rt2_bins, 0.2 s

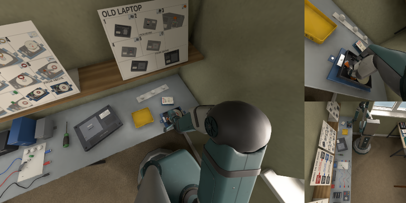R 187 414 48, 6 0 -100, 24 97 1, 13, tips 15 27 124, 15 67 126, 6 43 74. Base. Head 68 62. Camera -36 233 801, 18 43 -88, 93 -38 0

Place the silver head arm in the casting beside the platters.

0 128 128 134 128 128 128 221 128 128 128 128 128 128 128 128 128 128 128 128 128 128
